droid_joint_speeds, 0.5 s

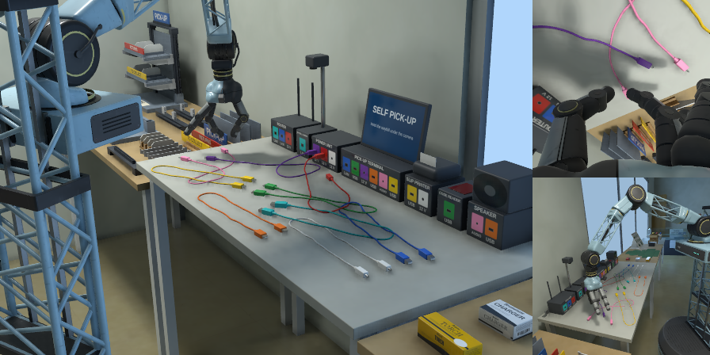R joints 4 62 25 82 -33 39 -85, 834 163 86, 6 4 -100, -48 88 1, 19, tips 0 -24 175, 30 122 159, 0 19 177, -30 118 163. Torso joints 634. Base. Camera -932 -1194 705, 78 53 -33, 55 -83 -4

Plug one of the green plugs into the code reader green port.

[-0.16, -0.29, -0.42, 0.33, 0.42, -0.19, 1.30, 0.83, 0.000, 0.000, 0.000, 0.000, 0.000, 0.000, 0.000, 0.000, 0.000, 0.000, 0.001, 0.001, 0.000, 0.000, 0.000, 0.000]
